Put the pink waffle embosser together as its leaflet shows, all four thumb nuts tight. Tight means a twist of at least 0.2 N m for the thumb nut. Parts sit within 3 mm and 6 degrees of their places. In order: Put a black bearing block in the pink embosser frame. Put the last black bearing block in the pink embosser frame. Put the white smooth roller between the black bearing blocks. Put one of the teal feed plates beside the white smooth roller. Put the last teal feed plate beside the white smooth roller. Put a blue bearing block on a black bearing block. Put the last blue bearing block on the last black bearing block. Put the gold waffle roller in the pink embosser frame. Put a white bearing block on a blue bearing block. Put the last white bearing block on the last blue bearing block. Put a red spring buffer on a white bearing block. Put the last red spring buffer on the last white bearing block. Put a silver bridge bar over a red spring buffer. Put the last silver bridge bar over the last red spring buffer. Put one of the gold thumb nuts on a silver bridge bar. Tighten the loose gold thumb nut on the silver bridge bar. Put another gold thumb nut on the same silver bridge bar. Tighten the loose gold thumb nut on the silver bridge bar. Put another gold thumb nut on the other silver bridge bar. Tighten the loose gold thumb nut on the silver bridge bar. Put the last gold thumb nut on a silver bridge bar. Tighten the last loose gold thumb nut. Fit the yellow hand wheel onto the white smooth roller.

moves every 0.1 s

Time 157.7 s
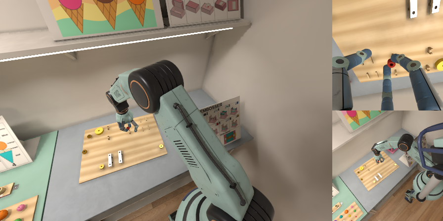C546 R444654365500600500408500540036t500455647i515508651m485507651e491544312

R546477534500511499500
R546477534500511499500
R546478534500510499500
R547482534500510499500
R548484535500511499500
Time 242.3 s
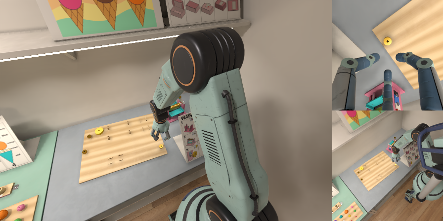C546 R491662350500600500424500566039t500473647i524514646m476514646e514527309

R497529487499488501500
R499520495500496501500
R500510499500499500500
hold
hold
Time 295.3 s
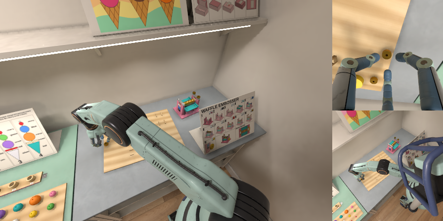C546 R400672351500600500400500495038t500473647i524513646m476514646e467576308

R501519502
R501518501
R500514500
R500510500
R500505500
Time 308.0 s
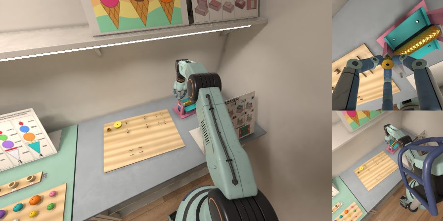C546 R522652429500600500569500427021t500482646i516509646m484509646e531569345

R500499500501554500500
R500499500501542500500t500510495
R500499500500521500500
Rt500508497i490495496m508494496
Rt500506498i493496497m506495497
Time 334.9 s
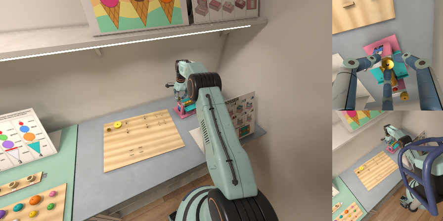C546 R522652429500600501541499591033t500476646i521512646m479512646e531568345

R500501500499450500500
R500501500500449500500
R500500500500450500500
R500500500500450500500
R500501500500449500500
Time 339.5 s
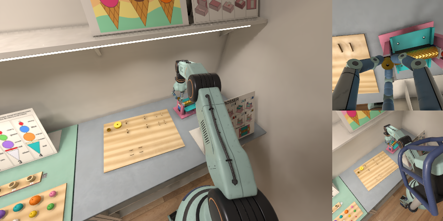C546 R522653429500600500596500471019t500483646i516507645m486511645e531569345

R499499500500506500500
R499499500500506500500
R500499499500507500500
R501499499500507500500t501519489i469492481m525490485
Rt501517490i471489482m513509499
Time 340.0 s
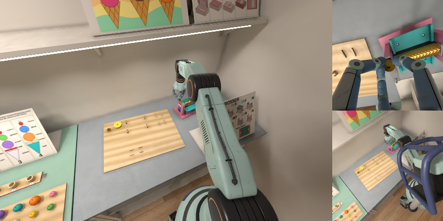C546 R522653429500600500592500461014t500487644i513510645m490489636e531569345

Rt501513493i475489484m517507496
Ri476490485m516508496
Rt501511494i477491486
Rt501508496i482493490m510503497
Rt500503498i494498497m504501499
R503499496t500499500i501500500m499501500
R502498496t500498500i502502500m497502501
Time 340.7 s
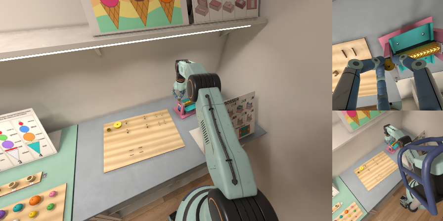C546 R522652429500600500592500460018t500484645i516510646m489488637e531569345

R502498497500500500500t500496500i503503500m496504501
Rt500491500i506505500m489513506
Rt500490501i508504500m486522509
Ri505502500m484524509
Rt500497501i502500500m486520506
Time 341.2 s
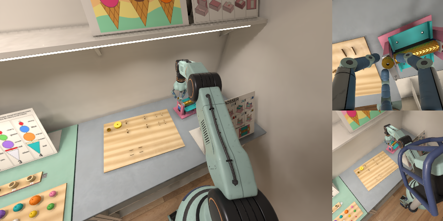C546 R522652429500600500592500460039t500473646i523515646m474511646e531568345

R500500500m498509502
Rm504501500
Rt500502500i498498500
R500501500m505497499
Rt500501500i499499500m502498499
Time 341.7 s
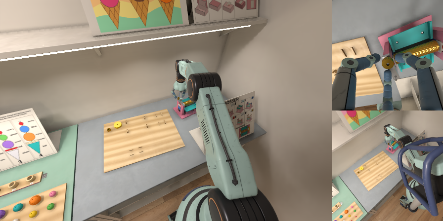C546 R522652429500600500592500460036t500475646i522513646m476514646e531568345

R500502500t500506498i492495497m509495497
Rt500502499i498499499m503498499
Rt500506498i492495497m508496497
Rt500497502i504502502m498501502
hold
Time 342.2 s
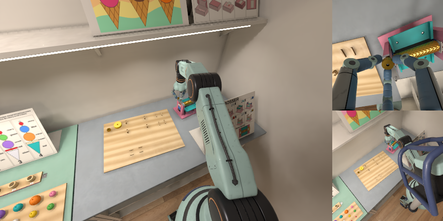C546 R522652429500600500592500460028t500478646i518511645m481511645e531569345

hold
Rt500504500i498499501m503498501
hold
Rt500505500i496498500m505497500
Rt500505500i495497500m505497500
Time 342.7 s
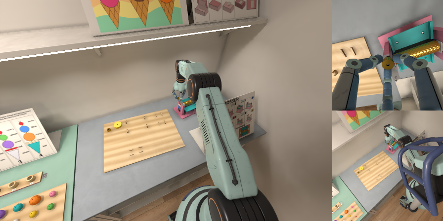C546 R522652429500600500592500460025t500480646i518511647m482510647e531569345

Rt500501500i498499499m502499499
Rt500507496i490494495m511494494
Rt500512493i483490490m518490489
Rt500513493m518490489
R500500500500507500500t500513494i483490490m519489489
R500499500500519500500t500514493i481489489m520488488
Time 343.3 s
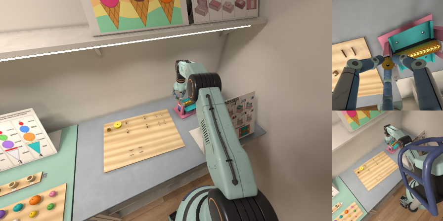C546 R522653428500600500590500457020t500483645i516509646m484510646e531569345

R500499500500522500500
R500499500500517500500i480491488m519486488
R500499500500511500500t500516492i476491486m520483486
R500499501500508500500t500518491i473491484m522481484
R500499501500507500500t500520488i470491481m524479481
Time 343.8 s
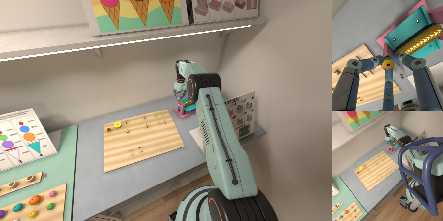C546 R522653428500600500575500434020t500483645i518506646m486512646e531569345

R501499500500507500500t500520489m523479481
R501499500500506500500i470492482
Ri469493482m522478482
hold
hold
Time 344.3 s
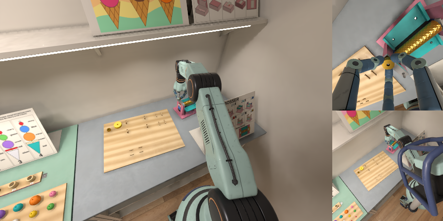C546 R522653428500600500569500428019t500483645i518505645m486511646e531569345

R501499500500502500500t500519490i469494482m522477482
R501499500500504500500
R501499500500505500500i468495482m521476482
R501499500500505500500
R500499500500504500500i468497482
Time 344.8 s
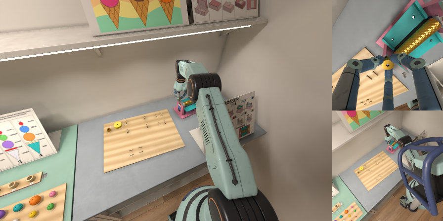C546 R522653428500600500565500424019t500483645i516505645m485511646e531569345

Ri470498483m521476481
Rt501518490i470499484m521475482
hold
R500499499t500514493i477497488m519483487
Rt500505498i492499497m506493497
R500498499t500499500i501501500m499501500
R500497499t500497500i502502500m497501500
Rt500496500i503503500m496502500
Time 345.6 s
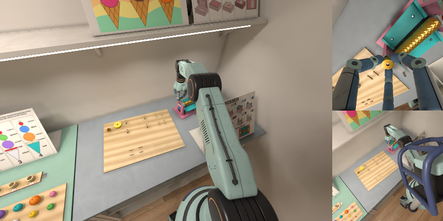C546 R522652428500600500564500423024t500481646i519505646m483512647e531569345

Rt500492500i505507500m493502500
Ri505507501
Rt500496501i503506501m496500500
hold
hold
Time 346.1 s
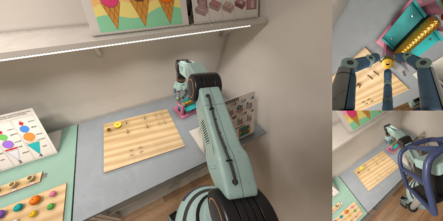C546 R522652428500600500564500423037t500473647i523513647m477514647e531569345

hold
R500491500
R500483500
R500483500
R500488501
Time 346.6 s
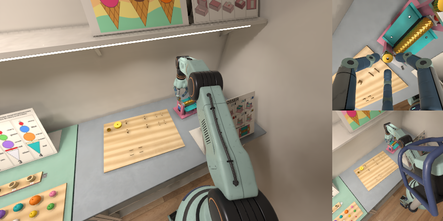C546 R522646428500600500564500423037t500474647i523513647m477514647e531566344

R500494500
R500498500
hold
hold
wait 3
R500501500
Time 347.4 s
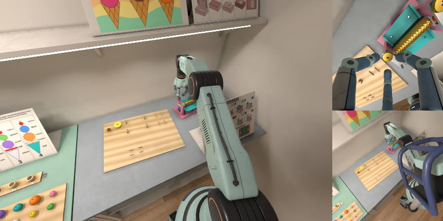C546 R522645428500600500564500423037t500474647i523513647m477514647e531566344

hold
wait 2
B500501500
B500506500
B500513500
B500519499
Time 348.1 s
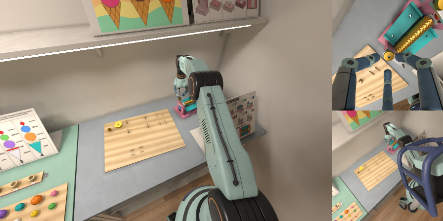C546 R522645428499600500564500423037t500474647i523513647m477514647e530566343

B500524499
B500529499
B500532499
B500534499
B500534499
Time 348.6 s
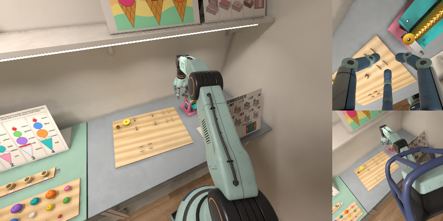C546 R522645428500600500564500423037t500474647i523513647m477514647e531566344

B500533499
B500531499
B501528499
B501524500
B500518500
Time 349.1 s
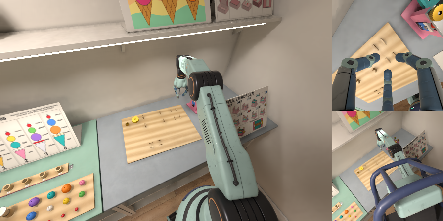C546 R522645429500600500564500423037t500474647i523513647m477514647e532566344

B500511500
hold
hold
hold
hold
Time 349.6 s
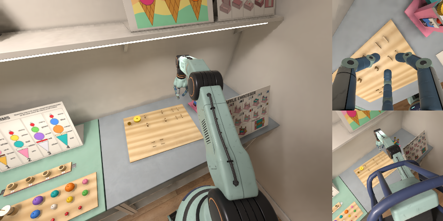C546 R522645428500600500564500423037t500474647i523513647m477514647e531566344

hold
R488502495500488500500
R475505490500476500500
R465507486500467500500
R461507485500462500500
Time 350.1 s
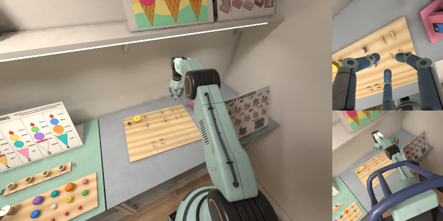C546 R513647425500600500584500446037t500474647i523513647m477514647e527563342

R460508484500461500500
R460508484500461500500
R460508484500461500500
R461508484500462500500
R460508484500461501500
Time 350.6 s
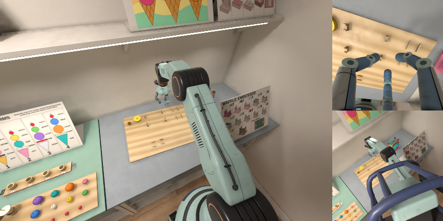C546 R491652416501600500598499518037t500474647i523513647m477513647e515561338

R460508484500461501500
R460508484500461500500
R460508483499461500500
R461508484499461500500
R460508484500461500500
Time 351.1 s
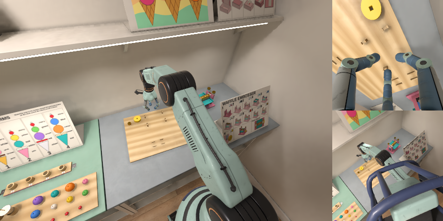C546 R470656408500600500561500579037t500474647i523513647m477513647e504563335

R460508484500461500500
R460509483500460500500
R460509484500460501500
R460508484500461501500
R460508484500462500500
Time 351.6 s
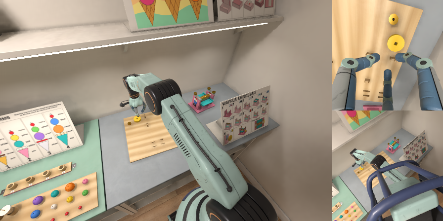C546 R447660399500600500490500600037t500474647i523513647m477513647e493569331

R461510484500462500500
R463515485500463500500
R468519487500468500500
R480520492500481500500
R492518497500492501500
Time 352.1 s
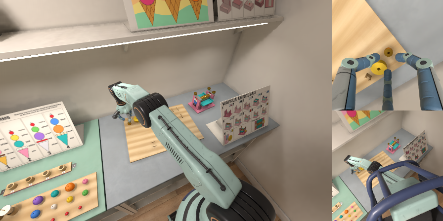C546 R430669392501600500436500577037t500474647i523513647m477513647e483582328

R498511500
hold
R500500500
hold
R501501500
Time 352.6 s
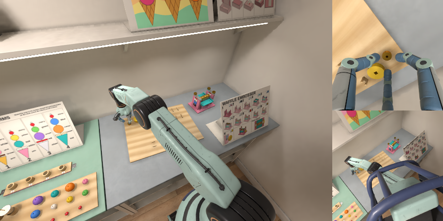C546 R429672392500600500435500576037t500474647i523513647m477513647e483584328

R502507501
R502514503
R502518502
R501518501
R500513500
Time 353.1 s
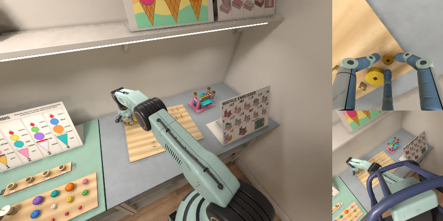C546 R430678393500600500435500576037t500474647i523513647m477513647e483588329

R500509500
R500505500
hold
hold
Rt500505500i496497500m504497500
hold
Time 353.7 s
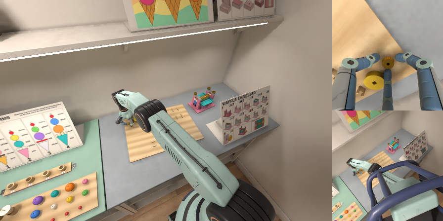C546 R430681393500600500435500576036t500474647i523513647m477513647e483590330

Rt500506500i495497500m505497500
Rt500505500i495498500m505497500
Rt500505500i495498500m505498500
Rt500505500i495497500m505497500
Rt500503499i496498498m504498498
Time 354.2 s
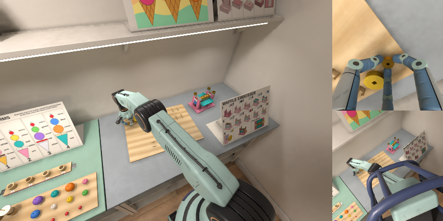C546 R430681393500600500435500576023t500482647i517510647m483510647e482590330

Rt500508496i490494494m510494494
Rt500513493i483490490m517491490
Rt500514492i482490489m518490489
Rt500513493
R500499500
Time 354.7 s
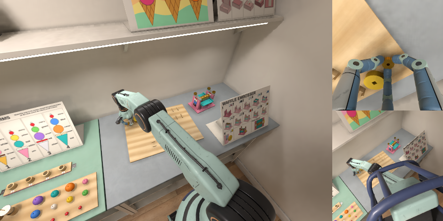C546 R430681393500600500435500576020t500483646i516509646m484509646e483590330

R500493500i483490490m517490490
R500484500
R500475500
R500472500499500499500
R500476500
